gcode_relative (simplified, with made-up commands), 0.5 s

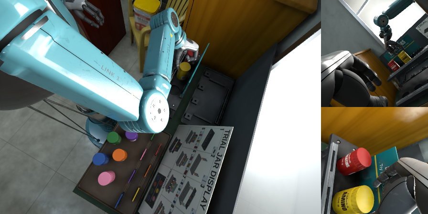R 438 -259 1078, -6 -25 -97, 97 -23 0, 41, tips 15 8 124, 15 85 125, 6 44 73. L 246 141 1079, 42 -52 -75, -48 57 -67, 22, tips 15 -28 125, 21 -65 125, 4 -65 126. Base. Camera 85 -481 1578, 27 24 -93, 79 -61 7

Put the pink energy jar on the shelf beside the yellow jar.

T1 G91 G1 X-82.6 Y-26.0 Z4.3 A0.1 B-0.3 C1.9 S42.1
